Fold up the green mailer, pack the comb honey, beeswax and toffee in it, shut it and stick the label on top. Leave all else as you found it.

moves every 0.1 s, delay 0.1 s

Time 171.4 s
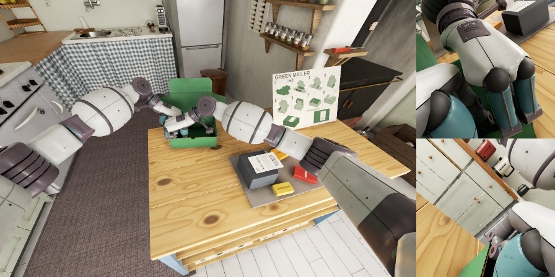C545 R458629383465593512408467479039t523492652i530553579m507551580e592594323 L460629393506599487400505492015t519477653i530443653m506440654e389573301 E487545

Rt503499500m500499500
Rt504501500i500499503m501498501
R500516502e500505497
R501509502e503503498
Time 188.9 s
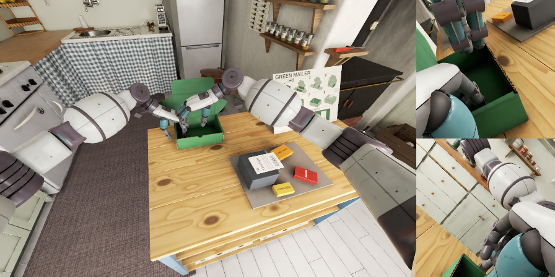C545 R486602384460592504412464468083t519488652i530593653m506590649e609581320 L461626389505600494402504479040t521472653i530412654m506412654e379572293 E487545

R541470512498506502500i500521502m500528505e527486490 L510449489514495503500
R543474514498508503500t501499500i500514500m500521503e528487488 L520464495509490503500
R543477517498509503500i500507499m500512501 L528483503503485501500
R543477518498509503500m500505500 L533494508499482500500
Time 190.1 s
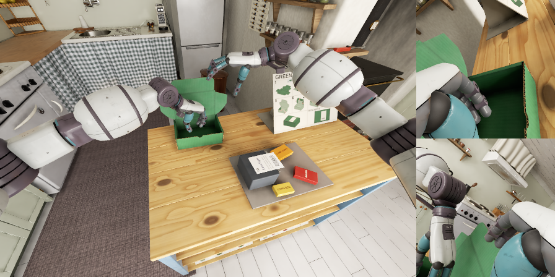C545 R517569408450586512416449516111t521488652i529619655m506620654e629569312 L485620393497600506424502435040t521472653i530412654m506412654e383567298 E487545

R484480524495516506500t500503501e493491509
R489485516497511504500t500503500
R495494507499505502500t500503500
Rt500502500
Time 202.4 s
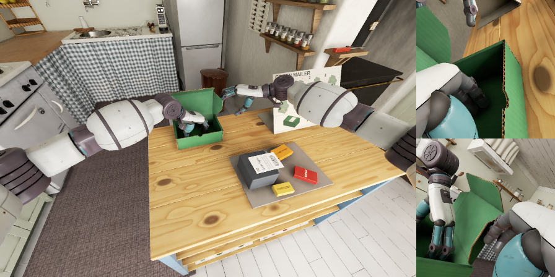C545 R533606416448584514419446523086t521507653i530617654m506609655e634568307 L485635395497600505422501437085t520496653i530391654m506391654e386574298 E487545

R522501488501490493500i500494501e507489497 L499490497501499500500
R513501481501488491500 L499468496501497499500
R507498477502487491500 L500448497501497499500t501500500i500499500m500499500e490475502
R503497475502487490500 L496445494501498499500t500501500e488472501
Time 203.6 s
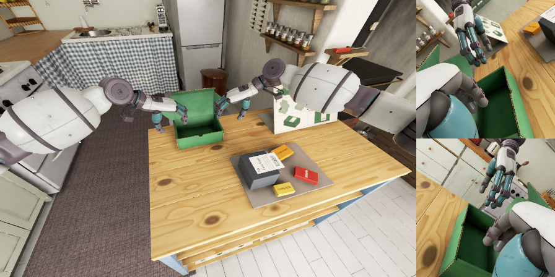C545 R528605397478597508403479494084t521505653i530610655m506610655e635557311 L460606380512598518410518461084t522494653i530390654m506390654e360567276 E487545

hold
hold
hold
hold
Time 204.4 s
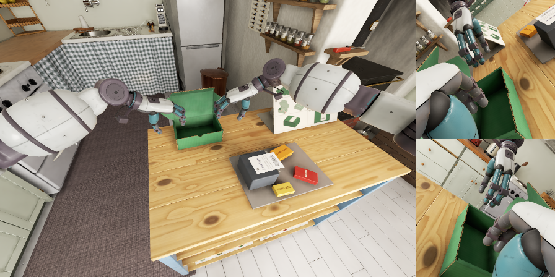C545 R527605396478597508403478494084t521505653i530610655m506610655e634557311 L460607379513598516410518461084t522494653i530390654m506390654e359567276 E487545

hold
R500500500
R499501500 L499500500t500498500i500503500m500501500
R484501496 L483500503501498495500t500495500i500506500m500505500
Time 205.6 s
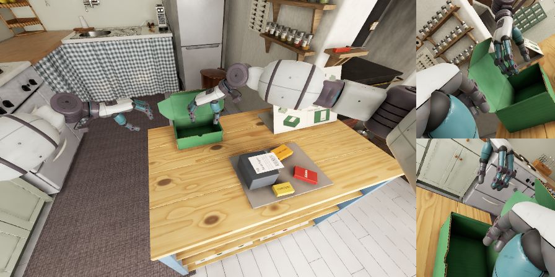C545 R494610395495600507403493522084t521505653i530610655m506610655e617552326 L424607392542586528428551452058t522481653i530404654m506402655e353579260 E487545

R489543507e485515506 L501501547t500493499i500505499m500504499
R499548506e492521501 L523500537t500499500i500501500m500501500
R501543505e494520499 L539498523
R501527502 L533499509
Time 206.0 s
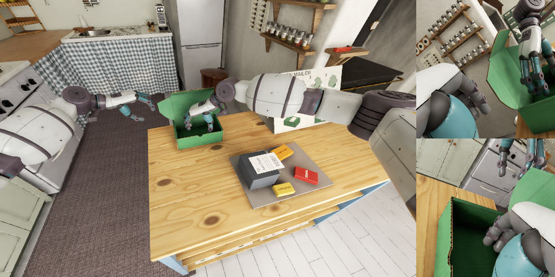C545 R491625396497600506404495526084t521505653i530610655m506610655e612556326 L429607405544586528430552451053t522478653i530406655m506404654e361580270 E487545

R499510500501500500500 Lt500501500i500499500
R500501500 L501500499
hold
R501501500
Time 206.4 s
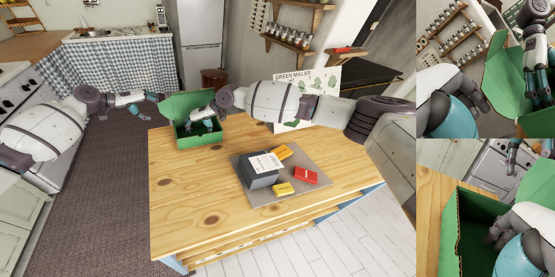C545 R491630397496600507404495526084t521505653i530610655m506610655e612560327 L435607407543586528430552451056t522480653i530404655m506404654e364580274 E487545

hold
L502500500
R501500500 L502499501
R502501501 L502499501
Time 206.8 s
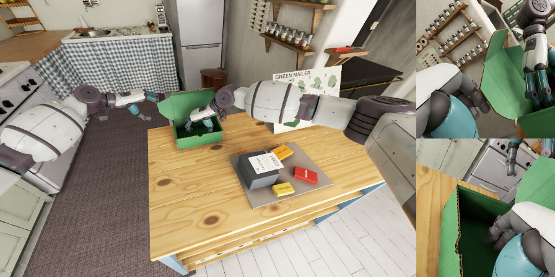C545 R491630397496600507404495526084t521505653i530610655m506610655e611560327 L435607407543586528430552451056t522480653i530404655m506404654e364580274 E487545

hold
hold
hold
R499506500
R499512500 L500500498
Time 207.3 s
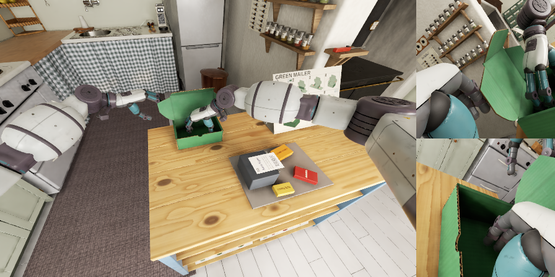C545 R492631397496600507404495526084t521505653i530610655m506610655e612560327 L435607407543586528430552451056t522480653i530404655m506404654e364580275 E487545

R500517501 L501501490
R501515501 L503501481
R501516500t499502500 L507501478
L511501480
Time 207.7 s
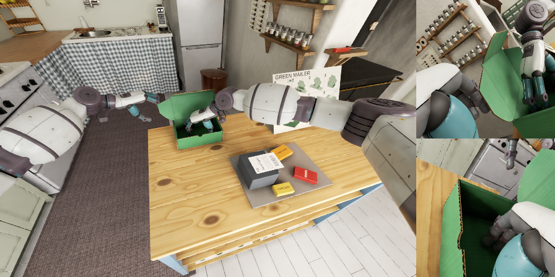C545 R492633398498600507404496526085t522504653i530610655m506610655e610562328 L436607403543586529429552451056t522480653i530404655m506404654e362581272 E487545

R502515501 L517502483
L521502486e493498491
Rt500503501 L524501490e497498497
Rt500504501 L525500495e501499502
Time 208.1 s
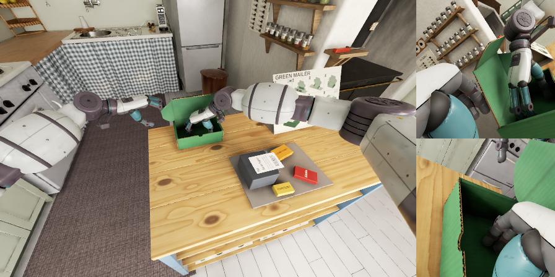C545 R492634398500600506404498526086t522504653i530610655m506610655e610561328 L443607394543586529430552451055t522480653i529406655m506404654e358581266 E487545

L525501501i501497500e504500507
L523501506e506500510
L515501505i501496500e505500507
hold
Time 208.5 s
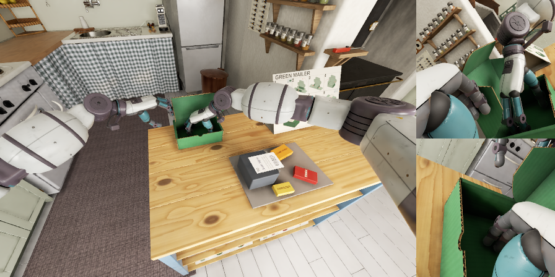C545 R492633398500600506404499526085t520505653i530610655m506610655e609561328 L452607394543586529430552451055t522480653i530405655m505406654e360580269 E487545

Rt501505501
Rt501503501
Rt501506501i500498500m500498500 L499502503i500499500
Rt502509500i500495500m500497499 L489502505500502500500m501497500
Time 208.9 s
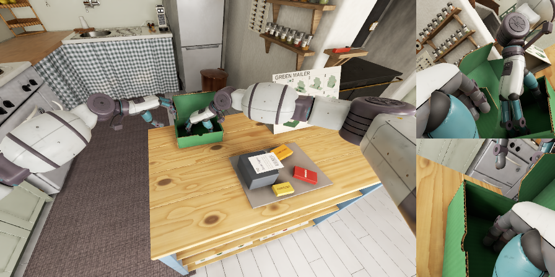C545 R492634398500600507404498526086t520504653i530610655m506610655e609561329 L453607394543585529430552451056t522480653i530403655m505405654e360581269 E487545

Rt502513500i500493500m500496499 L478503506500504500500
L471503510m500499500
Rt501509500i500499500m500500501 L471502510i499500500m500501500
Rt501506501i500502500 L473501496499503504500e491491494
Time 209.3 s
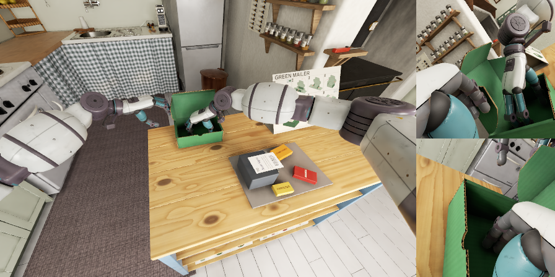C545 R492634398500600507404499526078t520506653i530604655m506607654e609561329 L445607396544585528428552454057t522480653i530403655m506402654e360582269 E487545

R499510500t501504501i500504500m500502501 L479501478498505508500i500501500m500501500e482483486
R501492498501500504500t501504501e509497496 L490495467497506512500e479477484
R502470497501501504500t501503500i500504500e514487495 L502490463496507513500e482473488
R503450497501502504500t501498500i500504500m500502500e515479496 L508474471494504512500
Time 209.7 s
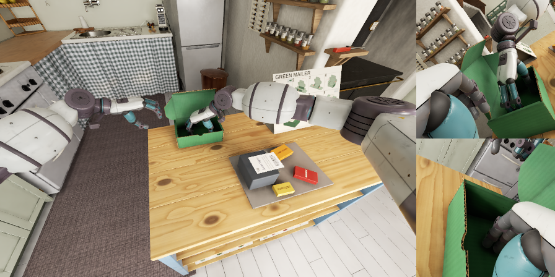C545 R492633397500600506404498526079t521508654i530606655m506608655e611560328 L437606388537590524421544457057t522480653i530403655m506404654e355576263 E487545

R507445496e516478495 L509460481493499510500
R518453496501496503500e521485490 L508452492492496507500
R532464498501492505500e528492484 L506454499492495504500
R543480499501487507500e533502478 L504471502495496502500
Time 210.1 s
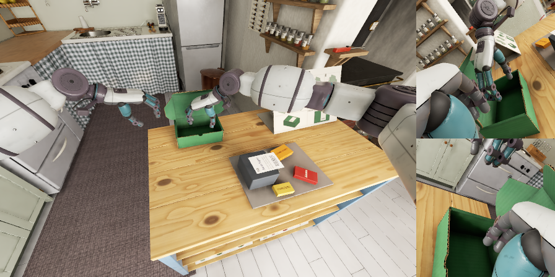C545 R496612396496600508404494526083t521506654i530610655m506610655e617552325 L439592379524596516416528455056t522480653i530403655m506404654e350563265 E487545

R550491500501485508500e533509475 L502490502
R553497498502487507500e532511473
R553497495502492506500e533505471
R550499488501502502500e536496468
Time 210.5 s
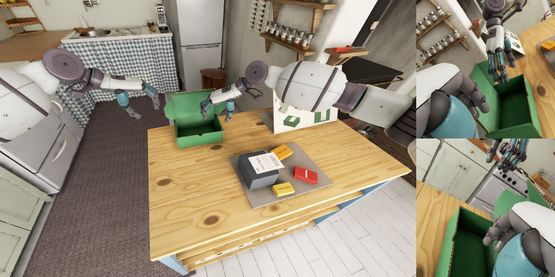C545 R517605394483598511402482506084t521506654i530610655m506610655e635554311 L440585379521597512417525450056t522480653i530403655m506404654e350557266 E487545

R546500483501511498500e537489465
R540501480501516496500e536483464
R537500481501517496500
R535500481501518496500
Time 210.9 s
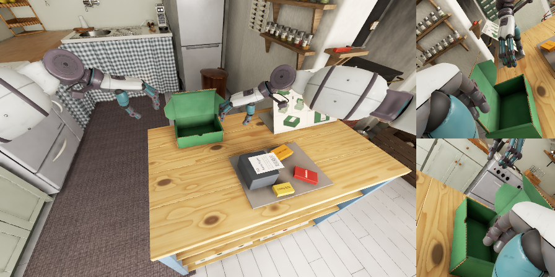C545 R536605387487598515404484521084t521506654i530610655m506610655e649548296 L440585379522597512417525451056t522480653i530403655m506404654e350558267 E487545

R535499482501518495500
R535500482501518495500 L500500500
R535500482501518495500
R535501481501518496500
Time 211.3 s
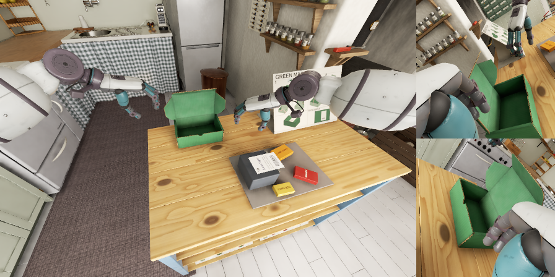C545 R551605379498598519412490546084t521506654i530610655m506610655e659543280 L440585379522597512417525451056t522480653i530403655m506404654e350558267 E487545

R535501481501518496500
R535501482501518495500
R534502483502518495500
R534504483502518495500
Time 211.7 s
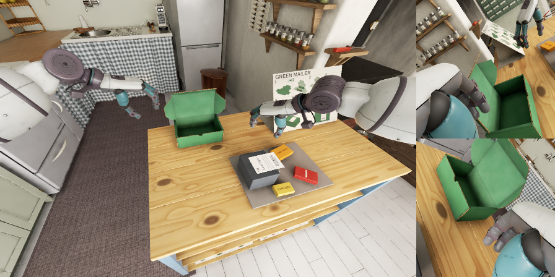C545 R566605371509598519427494568084t521506654i530610655m506610655e666539267 L440585379522597512417525451056t522480653i530403655m506404654e350558267 E487545

R535506482501519495500
R535507482501519495500
R532508484501517495500
R520505490500510497500
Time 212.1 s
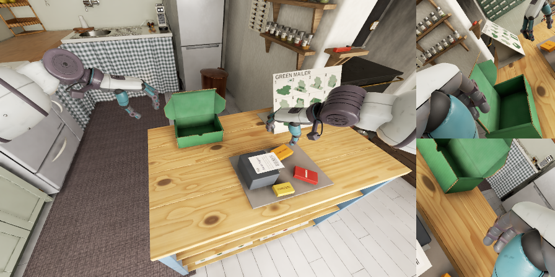C545 R581608363520596517447496585084t521506654i530610655m506610655e669536256 L440585379522597512417525451056t522480653i530403655m506404654e350558267 E487545

R507502496500504498500
hold
hold
hold
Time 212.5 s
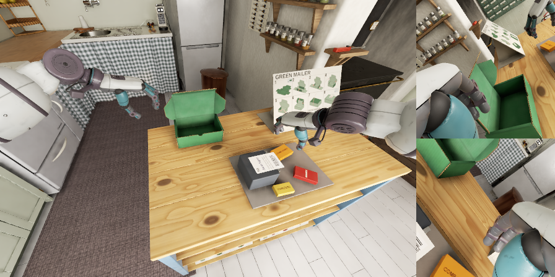C545 R585608361524596516453497588084t521506654i530610655m506610655e670536255 L440585379522597512417525451056t522480653i530403655m506404654e350558267 E487545

hold
L500500499
L499500499
hold
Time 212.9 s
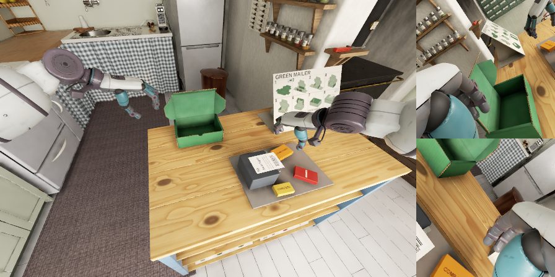C545 R585608361524596516453497588084t521506654i530610655m506610655e670536255 L440585379522597512417525451056t522480653i530403655m506404654e350558266 E487545

hold
hold
R498518501t500502500i500498500m500497500
R496536501i500499500m500499500
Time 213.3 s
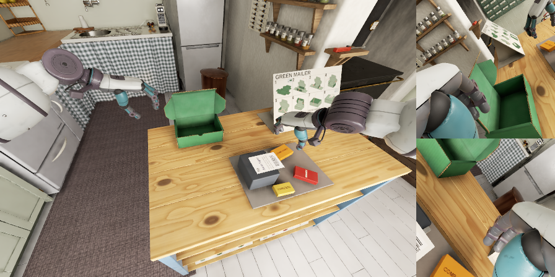C545 R585609361524596516453497588084t521506654i530610655m506610655e670536255 L439585379522597512417525451056t522480653i530403655m506404654e350558266 E487545

R496545501t500511500i500493500m500496499
R498541501t500501500i500498500m500499500
R499534500t500503500i500497500m500498500
R500525499t500496500i500502500m500501500
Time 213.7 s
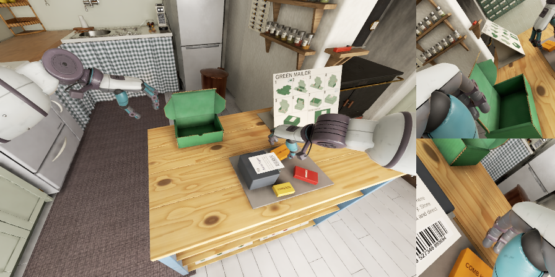C545 R584626362524596516453497588074t522511654i530606655m506607655e668539259 L439585379522597512417525451056t522480653i530403655m506404654e350557266 E487545

R500514499
hold
hold
hold
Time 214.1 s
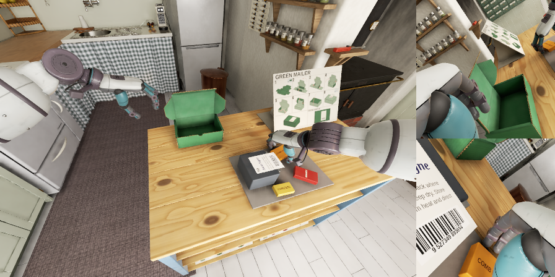C545 R584631362524596516453497588078t521509654i530607655m506608654e668541261 L439585379522597512417525451056t522480653i530403655m506404654e350558266 E487545

hold
Ri500499500m500498500
Rt500503500i500496500m500495500
hold
Ri500496500m500495500
Rt500503500i500496500m500495500
Ri500495500m500495500
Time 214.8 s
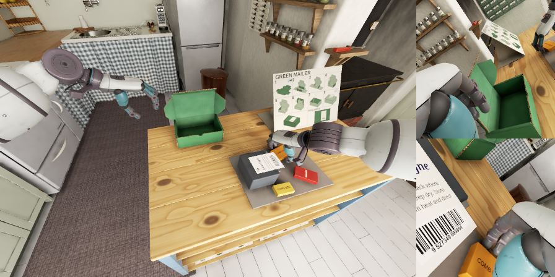C545 R584631362524596516453497588071t522511654i530603655m506603654e668541261 L439585379522597512417525451056t522480653i530403655m506404654e350558266 E487545

Rt500503500i500495500m500495500
Rt500503500i500495500m500495500
Rt500503500i500495500m500495500
Rt500504500i500495500m500495500
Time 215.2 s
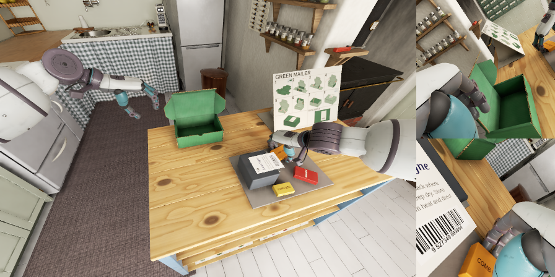C545 R584631362524596516453497588061t522515654i530597655m506596654e668541261 L439585379522597512417525451056t522480653i530403655m506404654e350558266 E487545

Rt500504500i500494500m500499500
Rt500504500i500494500m500501500
Rt500505500i500499500
R500500500t500504499i500497499m500498499
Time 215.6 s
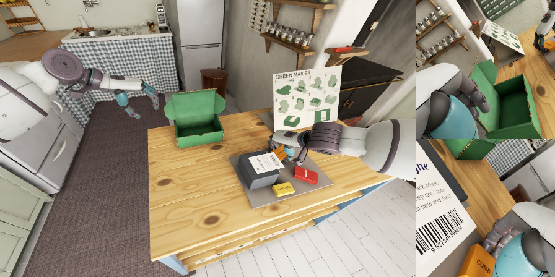C545 R584631362524596516453497588054t522519654i530592655m506595655e668541261 L439585379522597512417525451056t522480653i530403655m506404654e350558266 E487545

Rt500510498i500492498m500495499
Rt501516498i500487498m500493499
R500496500t501518498m500494499
R500478500t501519498i499487498m500494499
R500457500t501519497m500494499
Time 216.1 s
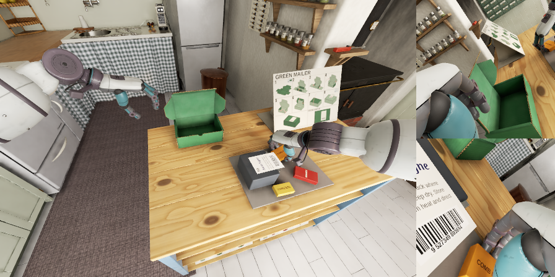C545 R584630362524596516453497588051t521520653i530591655m506592654e668540260 L439585379522597512417525451056t522480653i530403655m506404654e350558266 E487545

R499446500
R498446501
R489455505500495500500
R479465510500489501500
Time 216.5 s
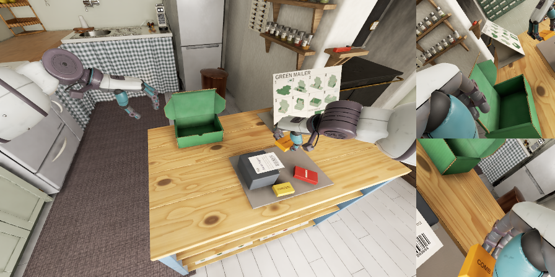C545 R583611362524596516453497588051t521520653i530591655m506592655e669537257 L439585379522597512417525451056t522480653i530403655m506404654e350558267 E487545

R471480514499484501500
R467492516500482500500e492505527
R466499516500481501500
R465498517501481501500
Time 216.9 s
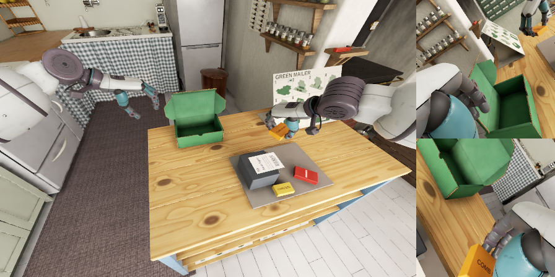C545 R571602368519596521434497575051t521520653i530591655m506592655e666539267 L439585379522597512417525451056t522480653i530403655m506404654e350558266 E487545

R465499516500481501500
R466499516500482501500
R466499516501482501500
R466499516501481501500
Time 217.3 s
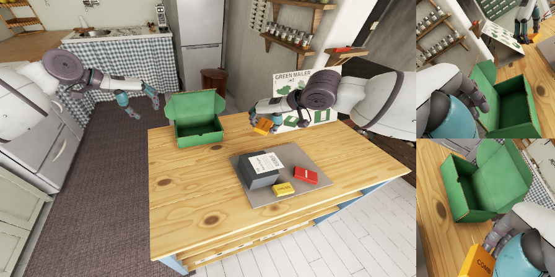C545 R558602375513596525417496556051t521520653i530591655m506592655e661541277 L439585379522597512417525451056t522480653i530403655m506404654e350558266 E487545

R466499516500481501500
R466499516500482501500
R466499516500482501500
R467499516501481501500e476506531
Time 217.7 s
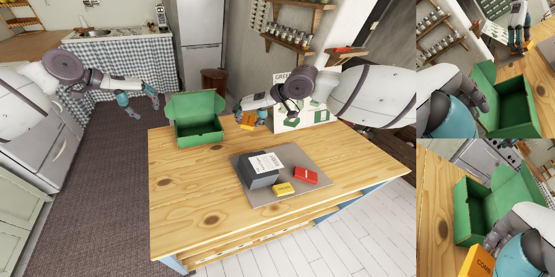C545 R541601383503596528404495529051t521520653i530591655m506592655e651546293 L439585379522597512417525451056t522480653i530403655m506404654e350558266 E487545

R466499517501481501500e475504531
R464500516500482501500
R459502512500484501500
R453503508501485500500
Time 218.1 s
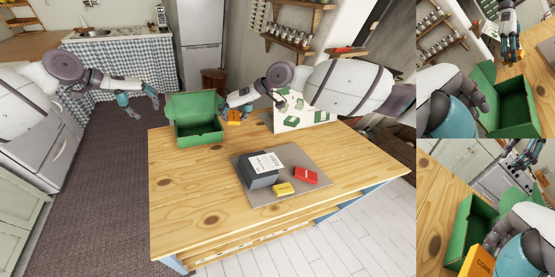C545 R526601390494596528400494502051t521520653i530591655m506592655e639549307 L439585379522597512417525451056t522480653i530403655m506404654e350558266 E487545

R450507503501488499500
R448509498501492498500e464505529
R448511496501494498500e462503528
R451513499501494498500e462506525
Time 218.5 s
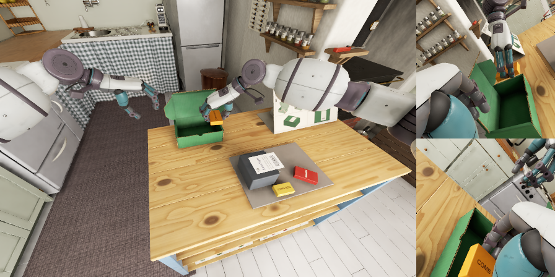C545 R505604391492596527401495486051t521520653i530591655m506592655e624552320 L439585379522597512417525451056t522480653i530403655m506404654e350557266 E487545

R463524508e465514520
R477536516500498500500e473518513
R491546515e482521506
R498548508e491521500
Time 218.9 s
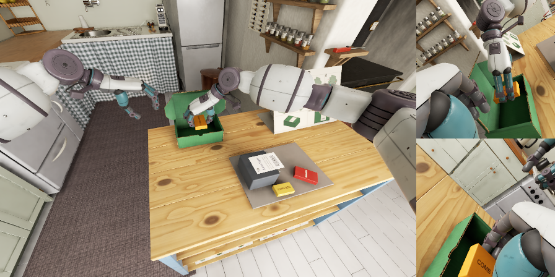C545 R492614395492596527402497481051t521520653i530591655m506592655e614556326 L439585379522597512417525451056t522480653i530403655m506404654e350558266 E487545

R501541502e496519497
R501531500e498514497
R501516500
R501506499501500500500
